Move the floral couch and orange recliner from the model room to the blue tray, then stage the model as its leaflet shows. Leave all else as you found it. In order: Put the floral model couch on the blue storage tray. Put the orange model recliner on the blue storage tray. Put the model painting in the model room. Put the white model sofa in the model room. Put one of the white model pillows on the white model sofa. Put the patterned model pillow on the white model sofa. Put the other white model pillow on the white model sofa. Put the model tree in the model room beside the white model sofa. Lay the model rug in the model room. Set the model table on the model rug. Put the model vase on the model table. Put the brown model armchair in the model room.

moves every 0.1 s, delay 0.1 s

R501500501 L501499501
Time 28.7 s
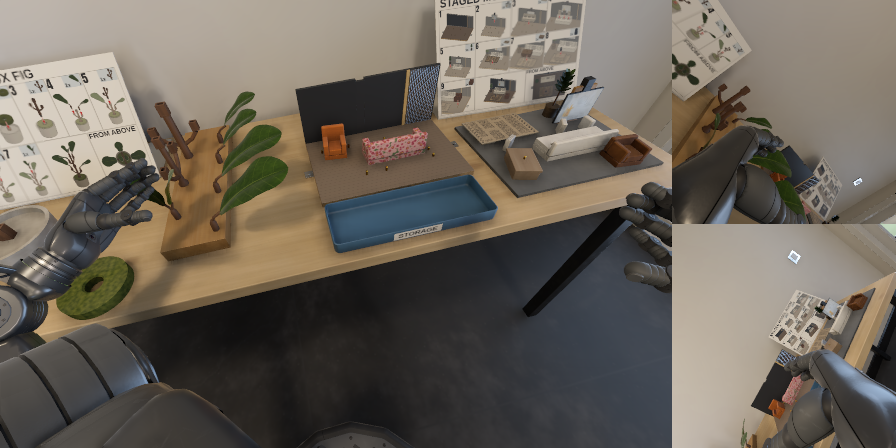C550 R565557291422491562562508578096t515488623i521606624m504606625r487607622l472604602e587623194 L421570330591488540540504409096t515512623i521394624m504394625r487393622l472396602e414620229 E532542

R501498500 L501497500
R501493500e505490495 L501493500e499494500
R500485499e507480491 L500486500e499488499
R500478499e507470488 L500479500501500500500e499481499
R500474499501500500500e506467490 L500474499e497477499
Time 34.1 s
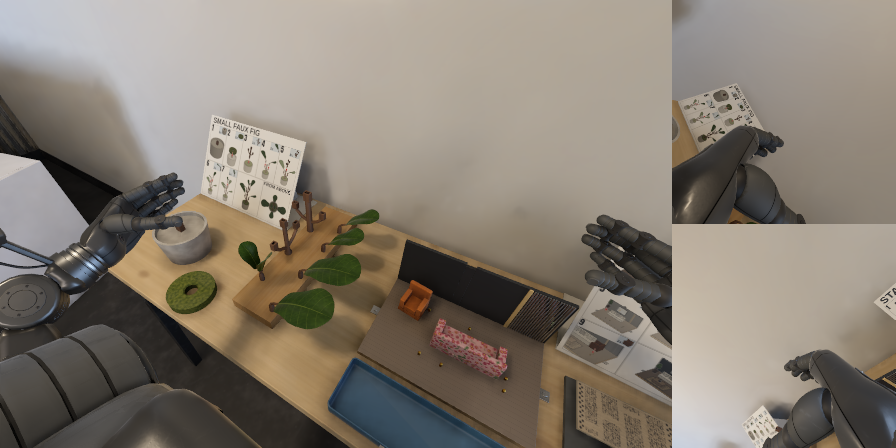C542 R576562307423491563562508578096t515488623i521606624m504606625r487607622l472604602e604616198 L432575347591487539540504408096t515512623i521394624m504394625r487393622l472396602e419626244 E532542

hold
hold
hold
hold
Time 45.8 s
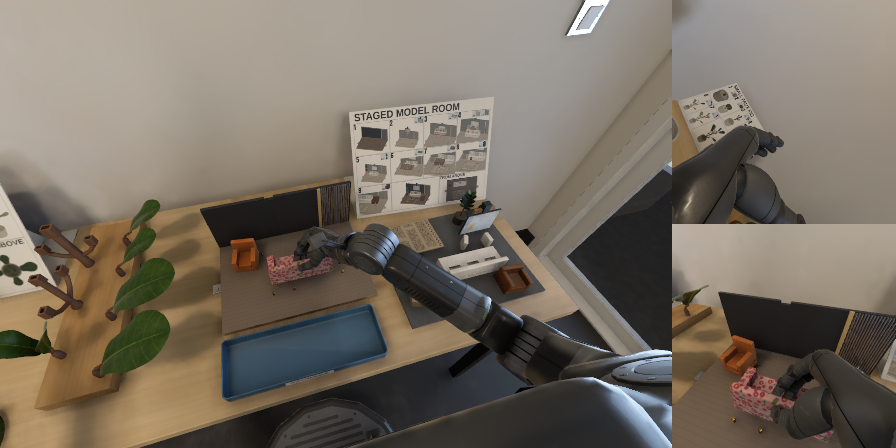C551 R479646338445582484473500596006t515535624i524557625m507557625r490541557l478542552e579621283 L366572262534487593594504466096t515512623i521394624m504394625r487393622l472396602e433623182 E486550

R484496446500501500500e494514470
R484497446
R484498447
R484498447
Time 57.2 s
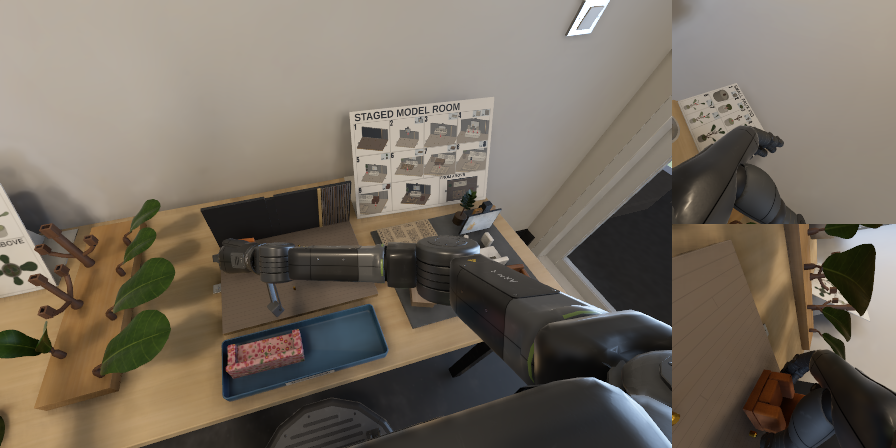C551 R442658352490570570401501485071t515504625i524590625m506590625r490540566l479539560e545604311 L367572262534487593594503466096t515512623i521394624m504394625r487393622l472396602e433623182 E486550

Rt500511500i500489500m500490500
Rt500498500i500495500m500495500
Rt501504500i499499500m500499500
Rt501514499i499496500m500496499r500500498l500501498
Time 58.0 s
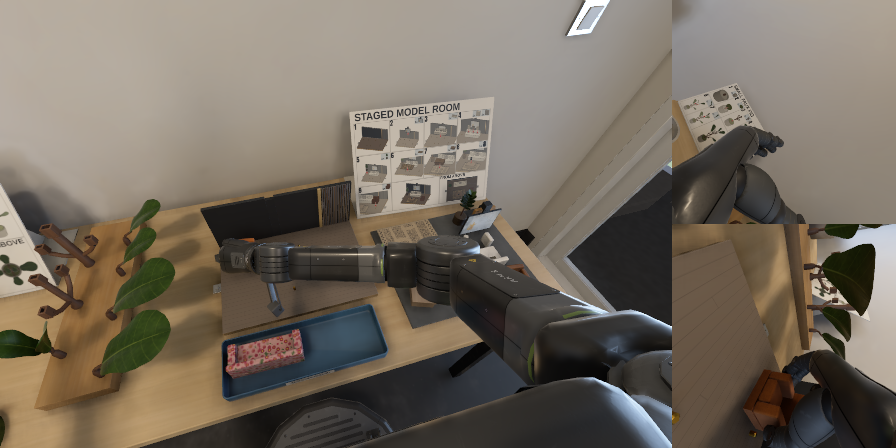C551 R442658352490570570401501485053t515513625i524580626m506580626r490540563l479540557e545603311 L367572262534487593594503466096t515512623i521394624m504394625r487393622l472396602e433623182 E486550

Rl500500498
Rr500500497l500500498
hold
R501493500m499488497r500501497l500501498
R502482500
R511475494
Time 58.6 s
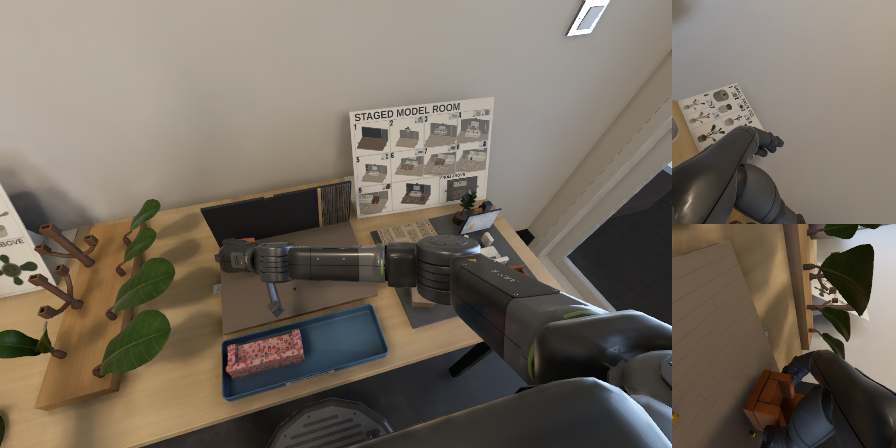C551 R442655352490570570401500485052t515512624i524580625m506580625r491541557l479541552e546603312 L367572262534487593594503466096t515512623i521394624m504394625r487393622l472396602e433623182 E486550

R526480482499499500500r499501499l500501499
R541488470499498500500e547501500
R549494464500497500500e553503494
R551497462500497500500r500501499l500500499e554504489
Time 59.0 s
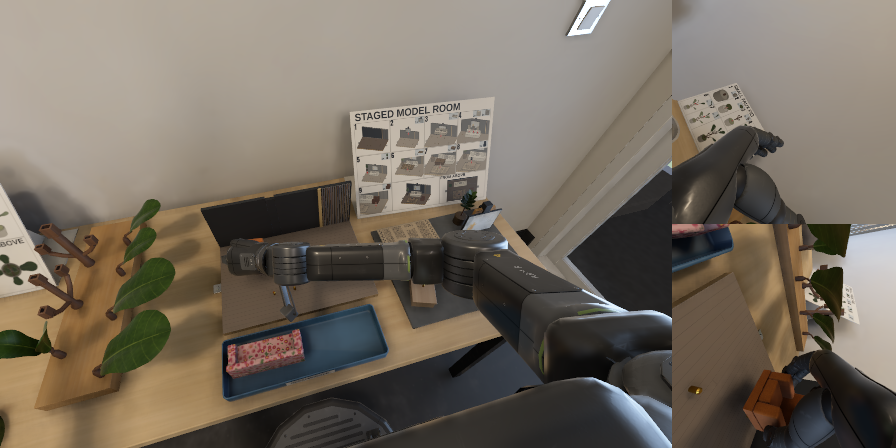C551 R452650345489571570401500484052t515512624i524580625m506580625r490542557l478542552e555602313 L367572262535487593594503466096t515512623i521394624m504394625r487393622l472396602e433623182 E486550

R551498462500497500500e553503485
R551499461e552502482
R551499461500497500500
R551498462
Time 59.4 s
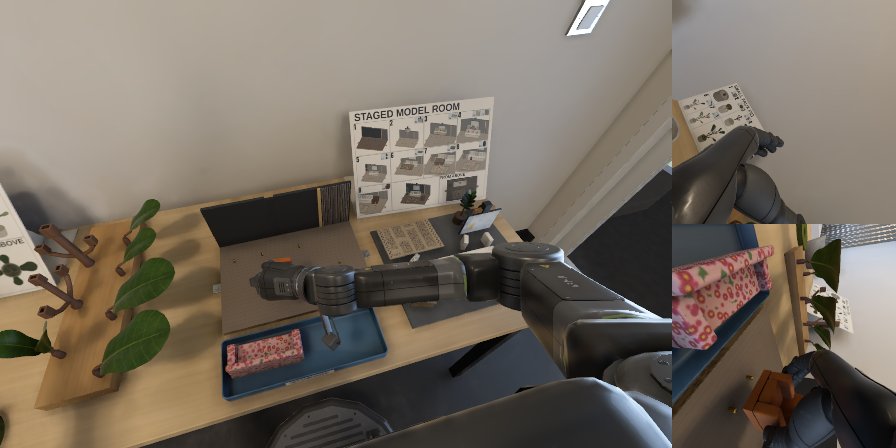C551 R470649330486570570402500480052t515512624i524580625m506580625r490542556l478542551e575603308 L366572262534487593594503466096t515512623i521394624m504394625r487393622l472396602e433623182 E486550

R551498462500497500500
R550498463500497499500
R548499464500497499500
R543499468500498500500
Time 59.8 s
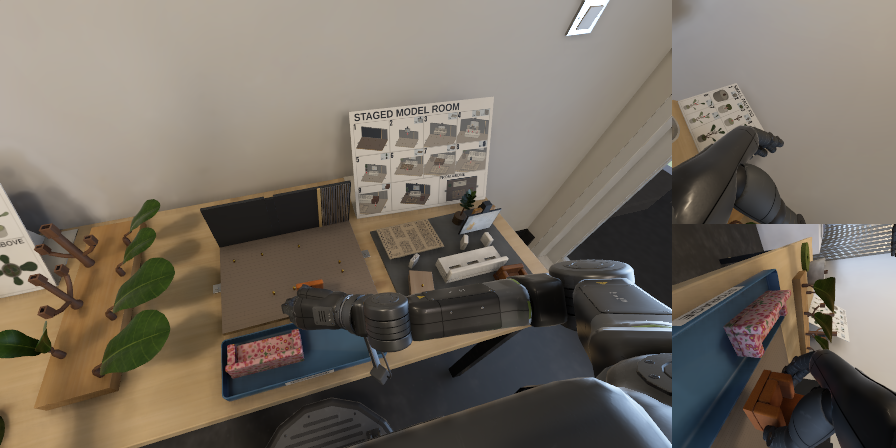C551 R491648314483570569403500476052t515512624i524580625m506580625r490543556l478542551e599600297 L366572262535487593594504466096t515512623i521394624m504394625r487393622l472396602e433623183 E486550

R538500471499498500500
R528503479
R518510487
R509512494t500523496r500501500
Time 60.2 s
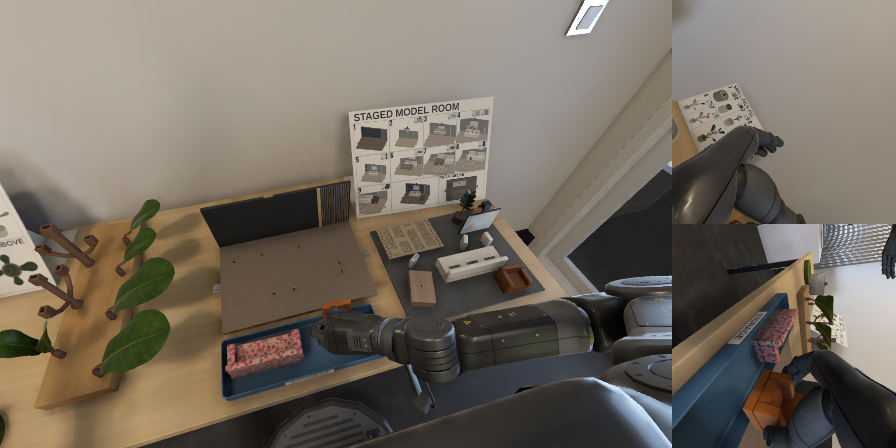C551 R502648306481571568403500474052t515512624i524580625m506580625r490543556l478542551e608596290 L366572262534487593594504466096t515512623i521394624m504394625r487393622l472396602e432623183 E486550

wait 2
R500500501
hold
R500500501
R499500502499499500500
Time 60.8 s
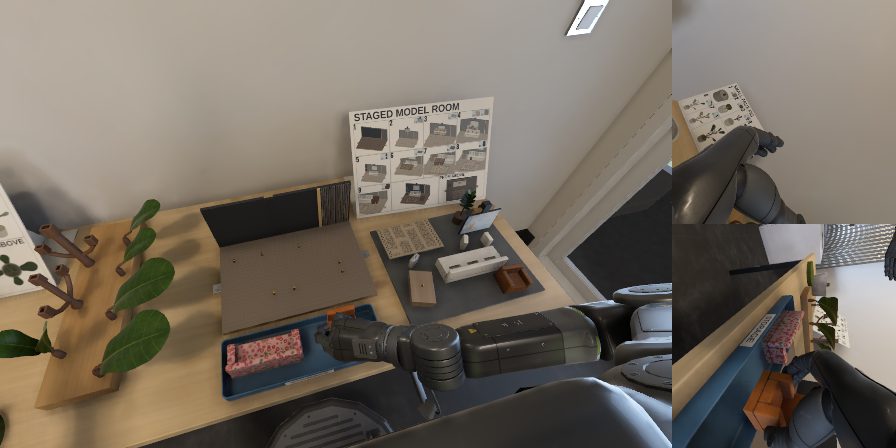C551 R503651304482571568403500474052t514512624i524580625m506580625r490543556l478542551e610596287 L366572262534487593594504466096t515512623i521394624m504394625r487393622l472396602e432623183 E486550

R498500502
R498502502499499501500
R499504501
R500506501
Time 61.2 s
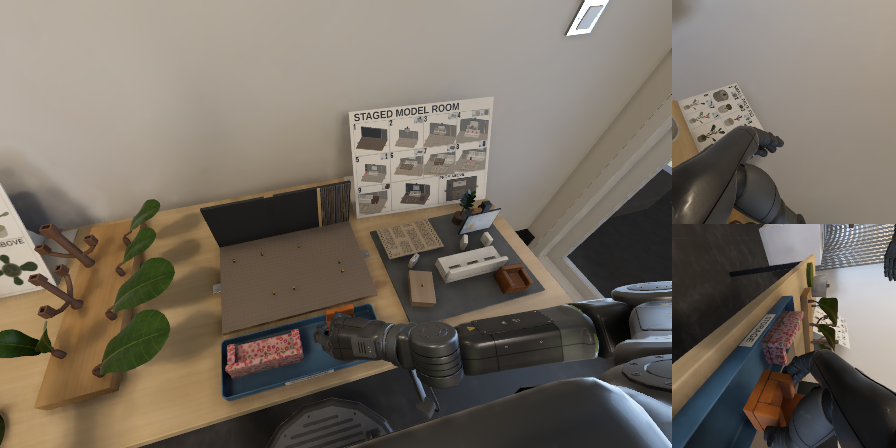C551 R503652305481571567404499473052t514512624i524580625m506580625r490543556l478542551e610596287 L366572262534487593594504466096t515512623i521394624m504394625r487393622l472396602e433623183 E486550

R500505501
R500505501
R500506501
R500506501
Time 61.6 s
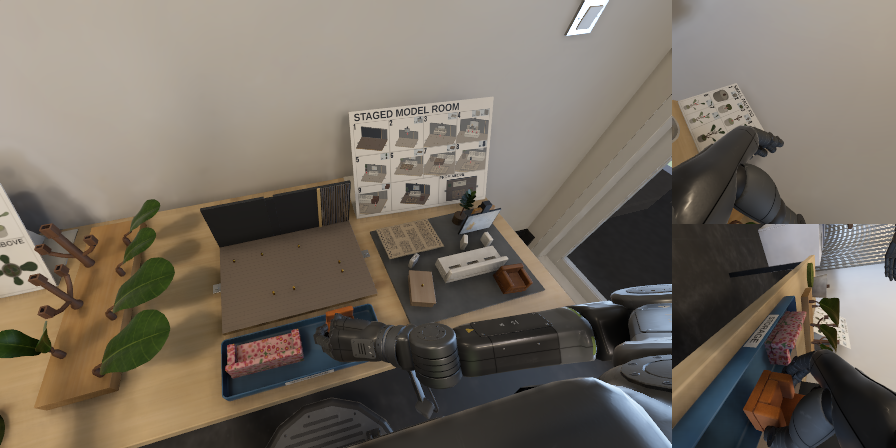C551 R503654305480571567404499473052t514512624i524580625m506580625r490543556l478542551e610597287 L366572262534487593594504466096t515512623i521394624m504394625r487393622l472396602e433623183 E486550

R500506501
R500505501
R501506501
R501506501
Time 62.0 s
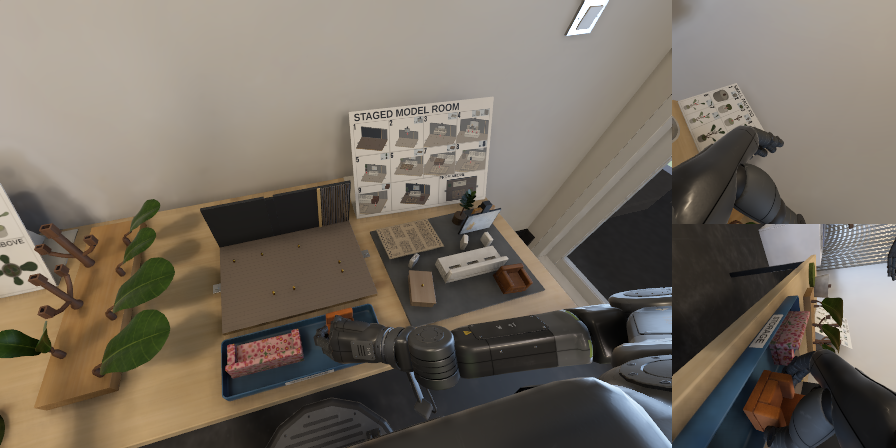C551 R503656305480571567404499473052t514512624i524580625m506580625r490543556l478542551e609598286 L366572262534487593594504466096t515512623i521394624m504394625r487393622l472396602e433623183 E486550

R501506501e498500502
R500506501e498500503
R500506501e498501501
R500506500e499503498
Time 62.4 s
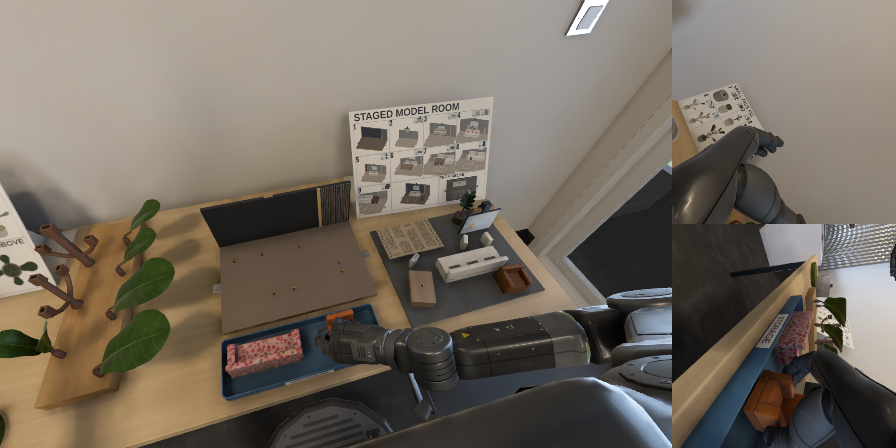C551 R503659305480571567404499473052t514512624i524580625m506580625r490543556l478542551e609598286 L366572262534487593594504466096t515512623i521394624m504394625r487393622l472396602e433623183 E486550

R500505500e499503498
R500505501e499503498
R500506501e499503498
R500499501
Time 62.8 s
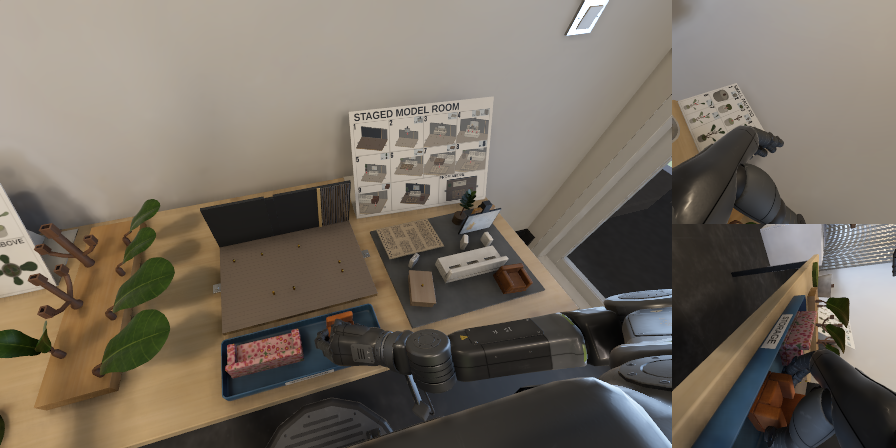C551 R503660305480571567404499473052t513512624i524579625m506579625r490543556l478542551e608599286 L366572262534487593594504466096t515512623i521394624m504394625r487393622l472396602e432623183 E486550

Rt504523497i500490499
hold
hold
hold
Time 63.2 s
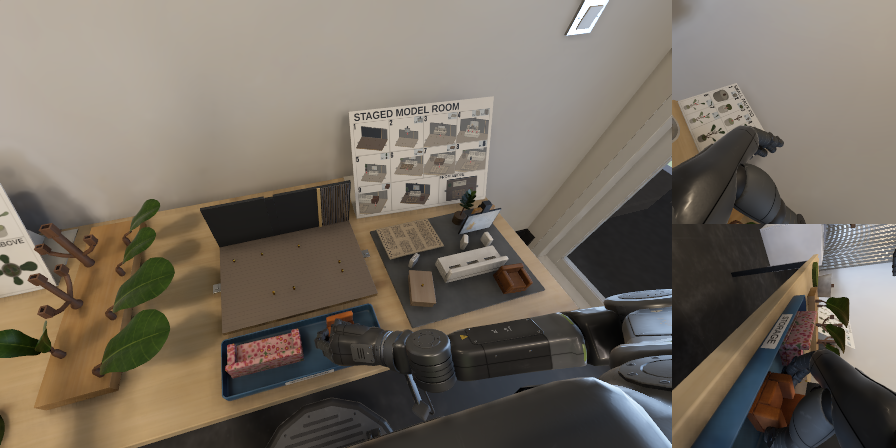C551 R503660305480571567404499473052t514511624i524579625m506579625r490543556l478542551e608599286 L366572262534487593594504466096t515512623i521394624m504394625r487393622l472396602e432623183 E486550

hold
R500500501t502518498i499492499m500492498
Rt501506500i500497500m500497500
Rt500499500i500501500m500501500
Rt500499500i500501500m500501500
Rt500498500i500502500m500502500
Rt500498500i500502500m500502500
Rt500495500i500506500m500506500r500499501l500499501
Rt501496500i500507500m500507500r500500503
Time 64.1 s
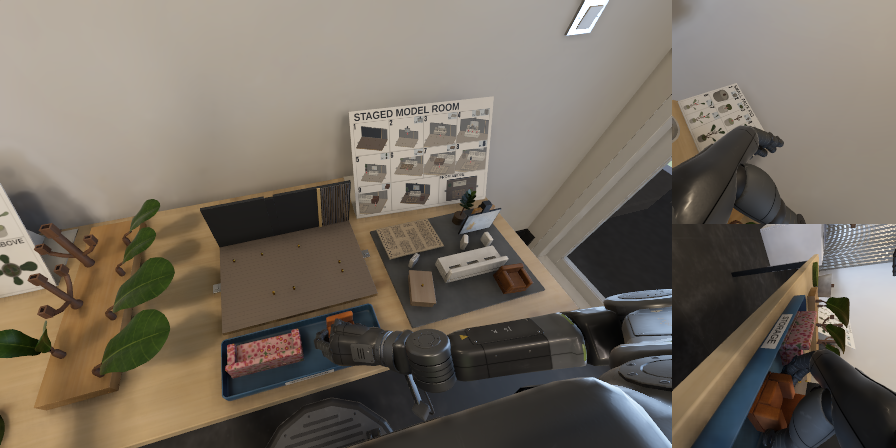C551 R503660305480571567404499473059t513508624i524582625m506582625r490543556l478542551e608599286 L366572262534487593594504466096t515512623i521394624m504394625r487393622l472396602e432623183 E486550

Rm500505500r500499505l501498505
Rt501500500r500497505l501499504
Rr500498506l501498504
Rl501499503
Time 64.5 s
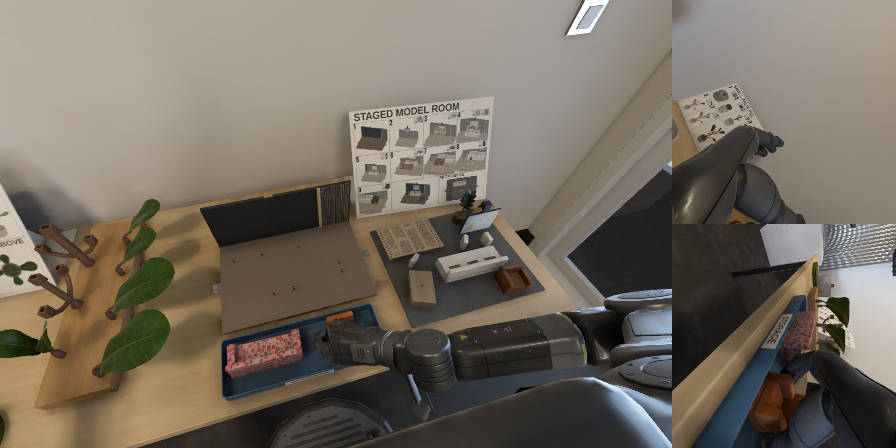C551 R503660305480571567404499473068t514505624i524588625m506588625r490541561l478540555e608599286 L366572262534487593594504466096t515512623i521394624m504394625r487393622l472396602e432623183 E486550

R500498501r500500502
R500490501r500500502l500500502
R500481501
R500472501l500500501
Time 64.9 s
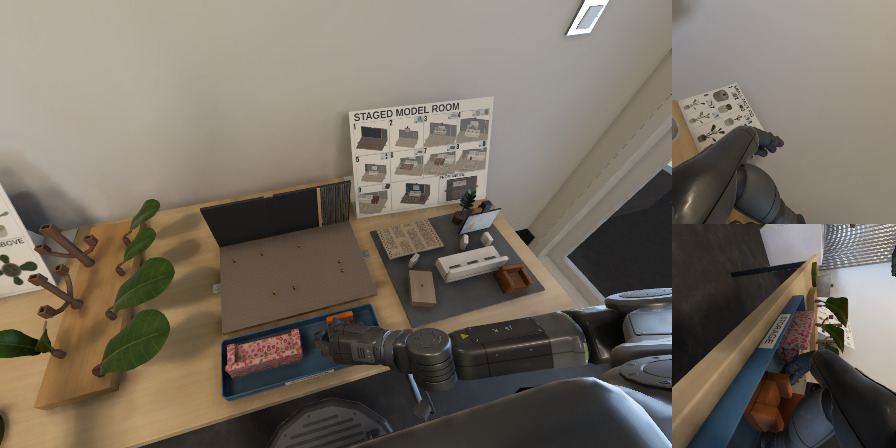C551 R503658305480571567404499473068t514505624i524588625m506588625r490540565l479539558e609598286 L366572262534487593594504466096t515512623i521394624m504394625r487393622l472396602e432623183 E486550

R501471501l500500501
R500478501
hold
R500498501
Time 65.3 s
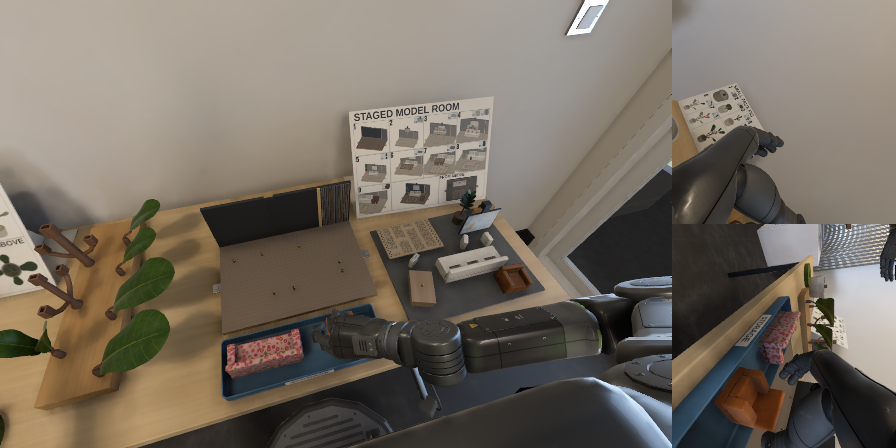C551 R503649305480571567404499473068t514505624i524588625m506588625r490540566l478539559e610594288 L366572262534487593594504466096t515512623i521394624m504394625r487393622l472396602e432623183 E486550

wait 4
R499500502
hold
hold
hold
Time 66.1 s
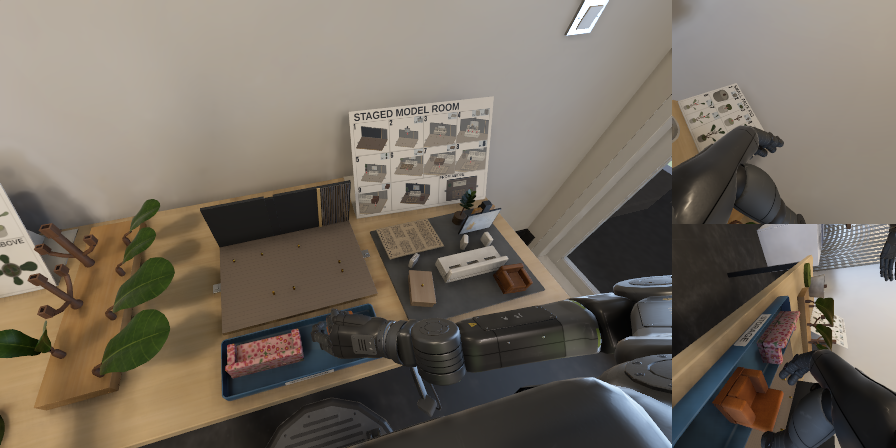C551 R503649305480571567404499473068t514505624i524588625m506588625r490540566l478539559e610594289 L366572262534487593594504466096t515512623i521394624m504394625r487393622l472396602e432623183 E486550

hold
Rt501498500i499503500m500495499
Rt500493500i496508500m499478490
Rt500487500i493514500m499463472
Rt500485499i493514498m500464460
Ri495509498m501479462
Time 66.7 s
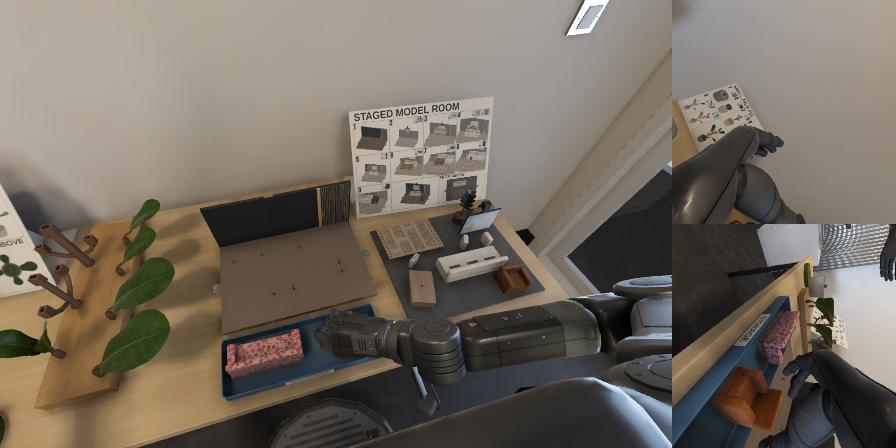C551 R503649305480571567404499473069t515493624i518602625m505551598r490540566l478539559e610594289 L366572262534487593594504466096t515512623i521394624m504394625r487393622l472396602e432623183 E486550

Rm501492477
hold
Rt500499500m500500497
hold
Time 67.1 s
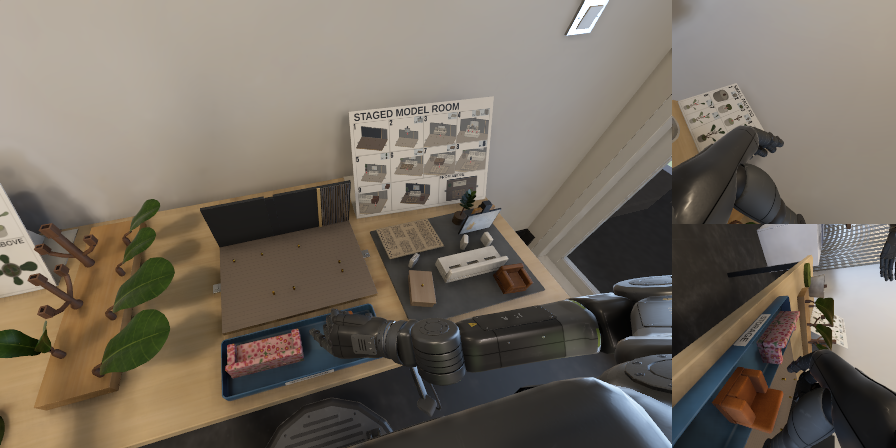C551 R503649305480571567404499473072t515488623i515606624m506544575r490540566l478539559e610594289 L366572262534487593594504466096t515512623i521394624m504394625r487393622l472396602e432623183 E486550

Rm500500499
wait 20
R503489504499500498500t500507502i499489502
R508479508499501495500t500513502i499484502
R519477517498504490500t500514501i500484501
R528485525498506485500i500489500
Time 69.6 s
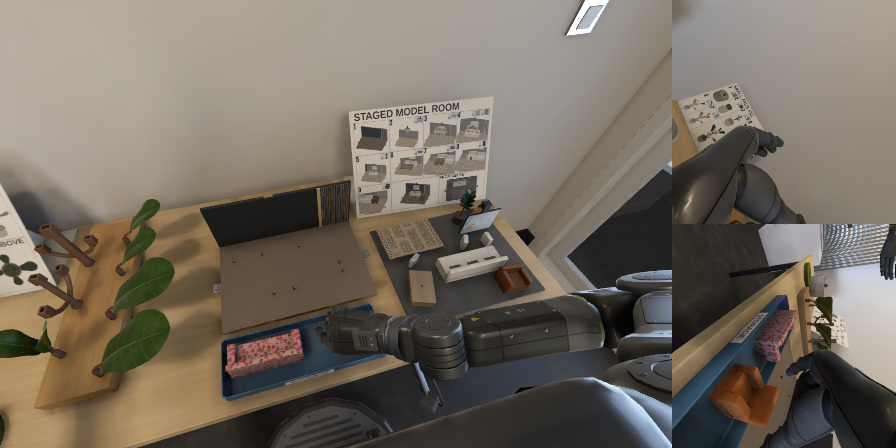C551 R504646306482572567404501473061t515493624i515596625m506543574r490540566l478539559e611592291 L366572262534487593594504466096t515512623i521394624m504394625r487393622l472396602e432623183 E486550

R535491531497508481500i500489500
R537494533497508480500i500488500
R537495533497509479500t500502498i500488500
R538495534497509480500t500508499i500489500e500477513
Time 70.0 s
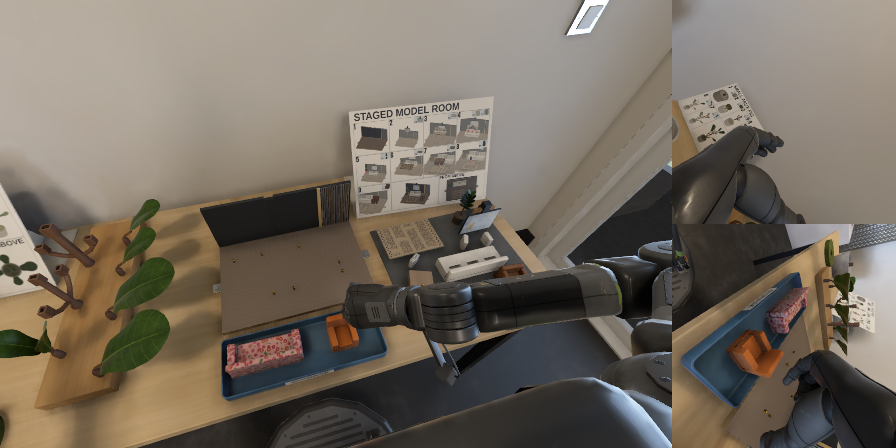C551 R516641316504576565404521482043t515504625i515581626m506543574r490540566l478539559e613582295 L366572262534487593594504466096t515512623i521394624m504394625r487393622l472396602e432623183 E486550

R540495536497508480500t500511500i500495500
R543495538497507482500t500511500i500496500
R545495539498506485500t500511500
R547494540498505489500t500502500
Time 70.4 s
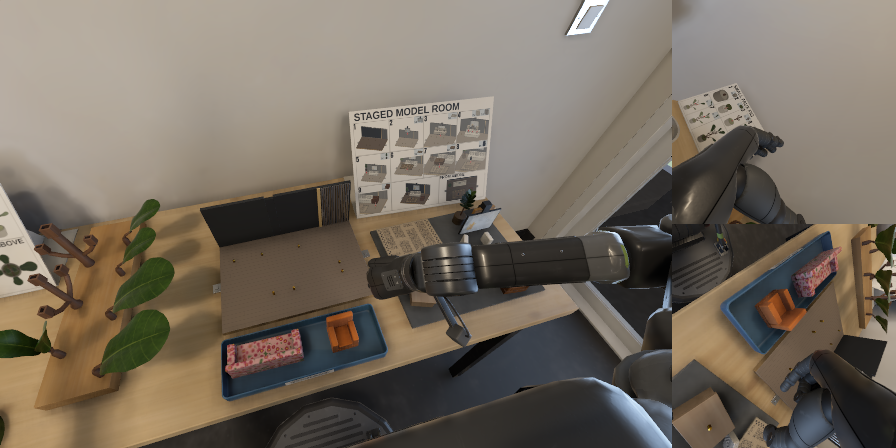C551 R535639331532573560412547491027t515515624i515571626m506543574r490540566l478539559e615572298 L366572262534487593594504466096t515512623i521394624m504394625r487393622l472396602e433623182 E486550

R548494540t501504500i501493499m500500499r500500499
R548494540t500501500i500499500m500501500r500500501
R549495539501498503500t500505500i500501500
R549495539502497507500t500505499i500498499r499500500
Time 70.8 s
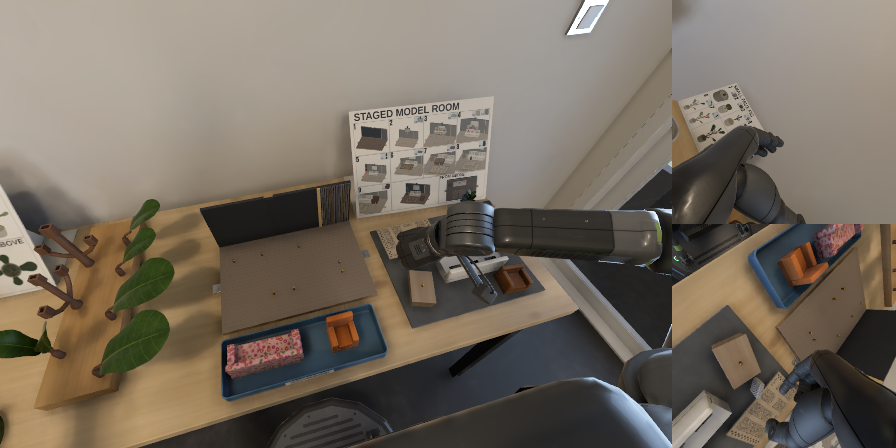C551 R551637343539571558415553493020t515520624i516567625m506543574r490540566l478539559e620566293 L366572262534487593594504466096t515512623i521394624m504394625r487393622l472396602e432623182 E486550

R551494539502495511500t501511498i501490497m500500498r500500497l501501498
R550494538502494514500t500501500i500501500m500499500r500500499l500501500
R545494535503494515500i499505501r500500501l500500501
R539495530503494515500t499496501
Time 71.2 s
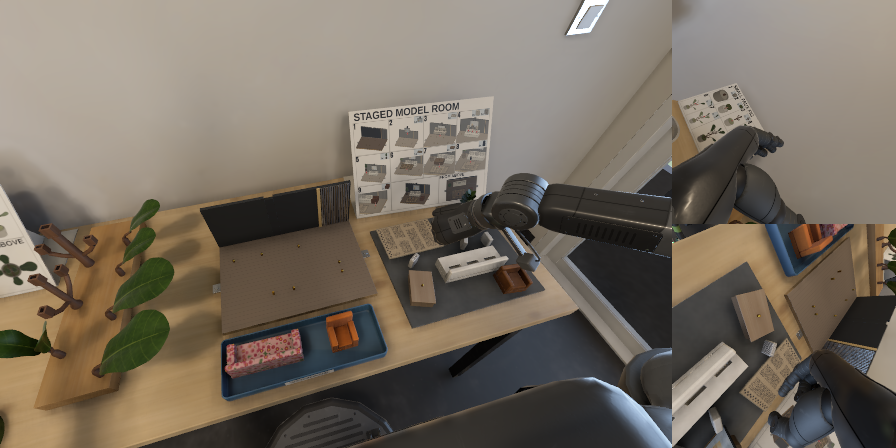C551 R569636358527574561410542489011t516527623i516563624m506544573r490540565l479539558e626559283 L366572262534487593594504466096t515512623i521394624m504394625r487393622l472396602e432623182 E486550

R534496526503494514500
R534496526503493515500
R533497526503493516500
R532496526503493516500
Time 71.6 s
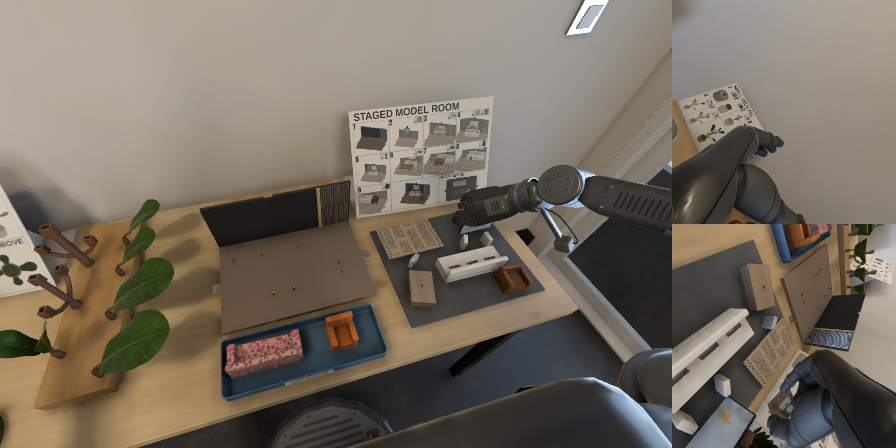C551 R583634368508576565405525483018t515524624i515570625m506543574r490540566l478539560e628558280 L366571262534487593594504466096t515512623i521394624m504394625r487393622l472396602e432623182 E486550

R531496525503493515500
R527496523503494514500e490521514
R522497519502495511500e489523515
R514499511501497507500e491518510
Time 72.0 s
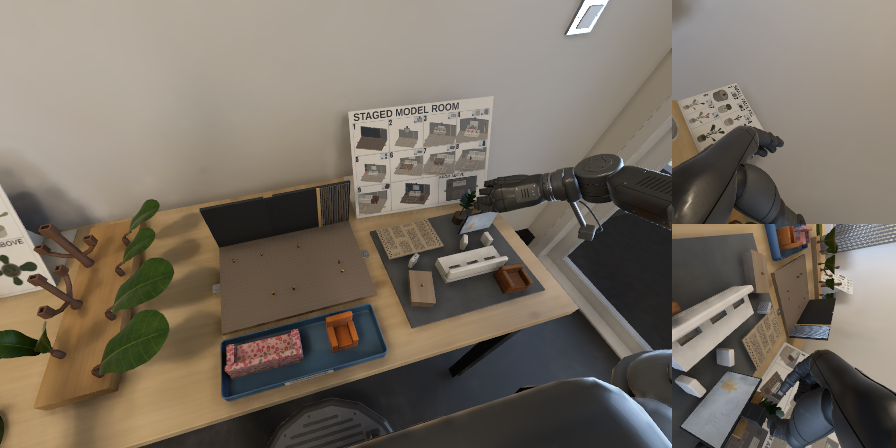C551 R594633378487573567403506475018t515523624i515570625m506543574r490540566l478539560e625563285 L366571262534487593594504466096t515512623i521394624m504394625r487393622l472396602e432623182 E486550

R506498506
hold
hold
hold
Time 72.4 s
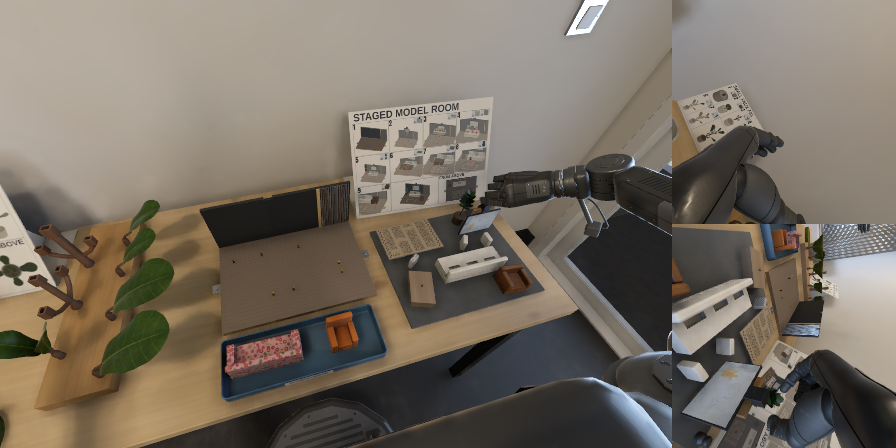C551 R597633380481571568404500472018t515523624i515570625m506543574r490540566l478539560e622568287 L366572262534487593594504466096t515512623i521394624m504394625r487393622l472396602e432623182 E486550

hold
hold
hold
R498499501
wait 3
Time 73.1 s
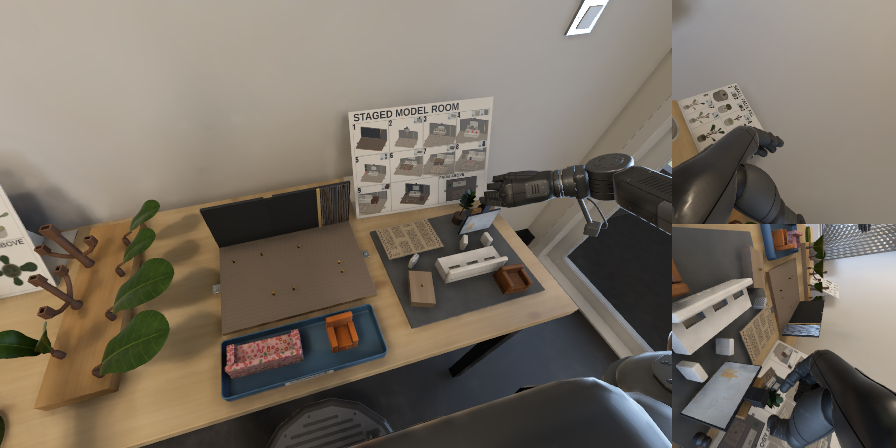C551 R597633380481571568404500473018t515523624i515570625m506543574r490540566l478539560e623568287 L366572262534487593594504466096t515512623i521394624m504394625r487393622l472396602e432623182 E486550

R499506500
R500513499
R500518499e496513500
R499515500501501500500e498513500
R499509501
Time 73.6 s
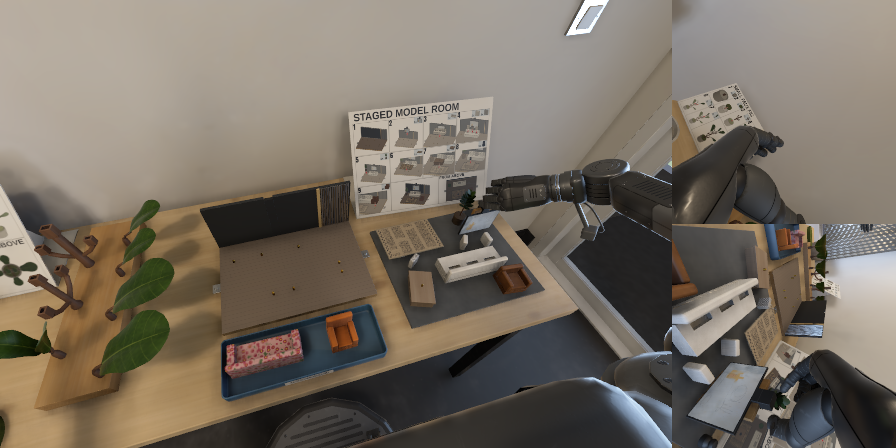C551 R597636380481571568404500473018t515523624i515570625m506543574r490540566l478539560e622570288 L366572262534487593594504466096t515512623i521394624m504394625r487393622l472396602e432623182 E486550

R499503501500500500500
hold
hold
hold
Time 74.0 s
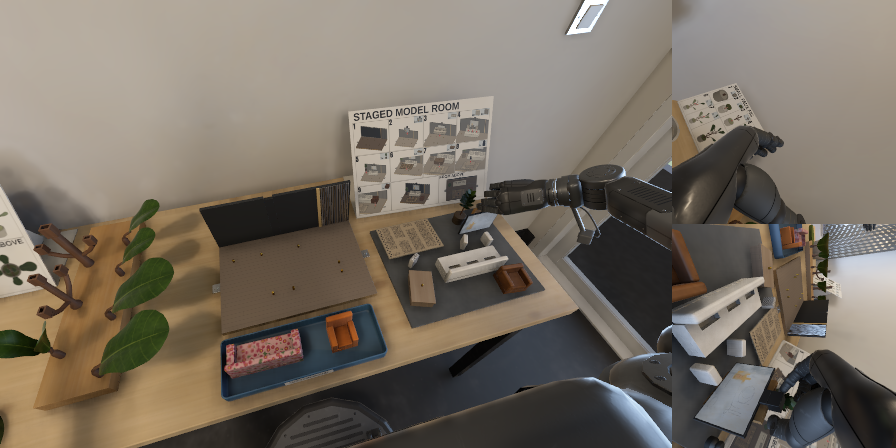C551 R597638380481571568404500473018t515523624i515570625m506543574r490540566l478539560e621572288 L366571262534487593594504466096t515512623i521394624m504394625r487393622l472396602e432623182 E486550

Rt500506500i500495500
Rt500512500i501490500
Rt500512500i501489500
Rt500503499i500497499r500500499
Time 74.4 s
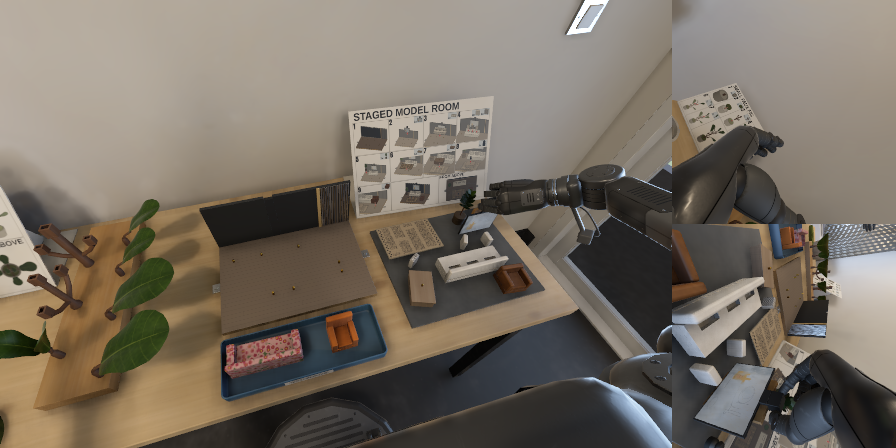C551 R597639380481571568404500473007t515531625i516564626m506543574r490540566l478539560e621572288 L366571262534487593594504466096t515512623i521394624m504394625r487393622l472396602e432623182 E486550

Rt501506497i501493497m500500498r500500498l501501498
Rt502513495i502487495m500500497r500500497
Rt502516495i502485495m500500497r500500497l501500497
Rm500500497r500500497l501500497
